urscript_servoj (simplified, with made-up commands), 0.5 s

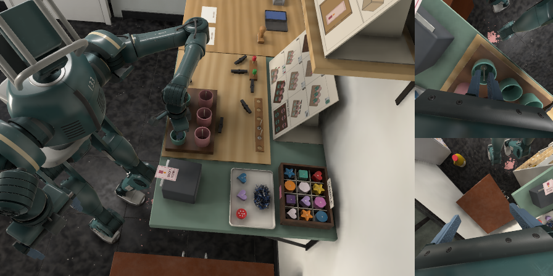R joints -8 131 34 99 -45 101 -151, 356 -322 317, 0 0 -100, 0 100 0, 110. L joints 99 48 -92 125 -83 91 -54, 358 161 74, 0 0 -100, -76 65 0, 16. Torso joints 369. Base. Camera 719 -361 1031, -23 49 -84, 88 48 4
right: servoj([-0.1374, 2.2946, 0.5901, 1.7316, -0.7831, 1.7633, -2.6287])
right: rq_move(0)
left: servoj([1.7214, 0.8433, -1.6038, 2.1819, -1.4475, 1.5815, -0.9355])
left: rq_move(217)
set_torso([0.369])
set_base([0.000, 0.000, 0.0000])

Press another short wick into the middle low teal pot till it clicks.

right: servoj([-0.1373, 2.2943, 0.5896, 1.7334, -0.7837, 1.7617, -2.6281])
left: servoj([1.7671, 0.8465, -1.5612, 2.1521, -1.3817, 1.6319, -0.9615])
set_base([0.000, 0.000, 0.0002])
